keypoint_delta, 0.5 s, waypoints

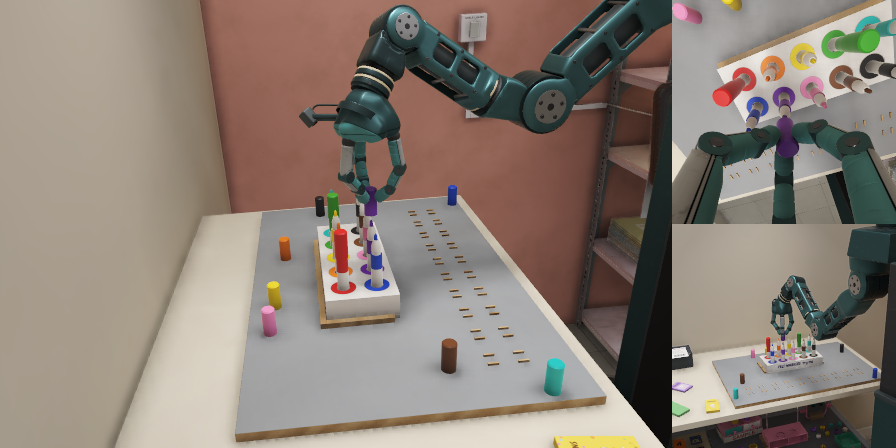R 35 303 784, 1 100 1, 72 -1 70, 13, tips 0 -12 151, 15 8 152, -14 8 151. Camera 498, -2 41 91, 100 6 0

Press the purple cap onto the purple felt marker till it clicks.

R499535495505500513499498506t500519489i469484477m530486479
